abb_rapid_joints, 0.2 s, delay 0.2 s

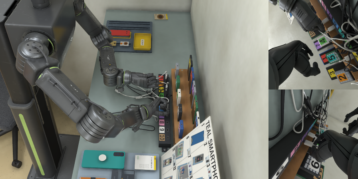R joints 70 38 -121 97 -59 -35 60, 554 -71 65, 94 6 -34, -7 100 0, 0, tips 15 40 88, 15 53 91, 6 37 54, -8 34 49, -18 33 44. L joints 23 22 -73 109 -60 -76 8, 484 46 139, 79 60 -14, -61 77 -18, 13, tips 14 -22 90, 14 -57 91, 5 -36 62, -8 -34 56, -18 -33 50. Torso joints 791. Base. Camera 492 -991 1109, -7 70 -71, 99 11 0
T_ROB_R: MoveAbsJ [70.4,37.9,-121.1,96.8,-59.0,-35.3,59.5], vmax, fine, tool0;
T_ROB_R: g_MoveTo 0.0;
T_ROB_R: Set_thumb [14.6,40.2,88.4];
T_ROB_R: Set_index [14.9,52.7,90.8];
T_ROB_R: Set_middle [5.5,37.0,54.0];
T_ROB_R: Set_ring [-8.2,33.7,48.6];
T_ROB_R: Set_little [-17.9,33.2,44.0];
T_ROB_L: MoveAbsJ [23.0,21.5,-73.0,109.1,-60.3,-75.5,8.3], vmax, fine, tool0;
T_ROB_L: g_MoveTo 12.6;
T_ROB_L: Set_thumb [14.2,-21.6,90.2];
T_ROB_L: Set_index [14.3,-57.3,91.5];
T_ROB_L: Set_middle [5.5,-36.4,62.5];
T_ROB_L: Set_ring [-8.5,-33.8,55.6];
T_ROB_L: Set_little [-18.0,-33.2,50.2];
Set_torso [790.8];
Set_base [0.0,0.0,0.0];

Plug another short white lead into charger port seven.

T_ROB_R: MoveAbsJ [70.7,37.5,-122.1,96.2,-59.5,-35.8,60.6], vmax, fine, tool0;
T_ROB_R: Set_thumb [16.6,49.8,83.1];
T_ROB_R: Set_index [17.1,42.1,85.8];
T_ROB_R: Set_middle [5.5,37.5,52.9];
T_ROB_R: Set_ring [-8.2,34.3,48.1];
T_ROB_R: Set_little [-17.6,33.7,43.5];
T_ROB_L: MoveAbsJ [23.0,21.5,-73.1,109.0,-60.4,-75.5,8.3], vmax, fine, tool0;
T_ROB_L: Set_thumb [13.7,-21.1,90.5];
T_ROB_L: Set_index [14.5,-57.6,91.5];
T_ROB_L: Set_middle [5.5,-37.0,62.4];
T_ROB_L: Set_ring [-8.5,-33.9,55.9];
T_ROB_L: Set_little [-17.2,-33.3,50.2];
Set_base [-0.1,-0.2,0.0];
